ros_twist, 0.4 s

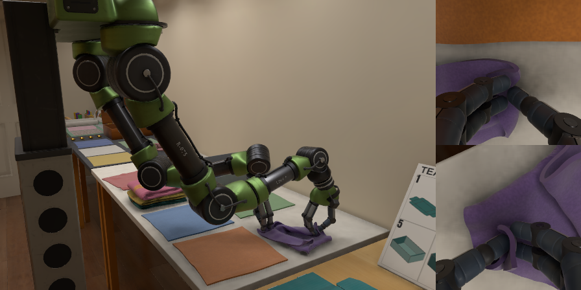R 616 -236 30, -20 6 -98, -94 29 21, 0, tips 0 -6 141, 12 10 145, -12 10 144. L 510 -106 24, 11 -24 -97, 15 96 -22, 0, tips 0 7 147, 12 -6 148, -12 -7 148. Base. Camera -153 -1022 538, 47 86 -21, 88 -48 -3

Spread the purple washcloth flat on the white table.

right_twist: {linear: {x: -0.008, y: 0.002, z: -0.002}, angular: {x: 0.00, y: 0.00, z: 0.00}}
right_gripper: {position: 0.000}
right_thumb: {thumb_x: 0.000, thumb_y: 0.039, thumb_z: -0.023}
right_index: {index_x: 0.000, index_y: -0.034, index_z: -0.017}
right_middle: {middle_x: 0.000, middle_y: -0.036, middle_z: -0.017}
left_twist: {linear: {x: 0.000, y: 0.000, z: 0.000}, angular: {x: 0.00, y: 0.00, z: 0.00}}
left_gripper: {position: 0.000}
left_thumb: {thumb_x: 0.000, thumb_y: -0.067, thumb_z: -0.050}
left_index: {index_x: 0.000, index_y: 0.054, index_z: -0.033}
left_middle: {middle_x: 0.000, middle_y: 0.053, middle_z: -0.034}
cmd_vel: {linear: {x: 0.000, y: 0.000}, angular: {z: 0.000}}
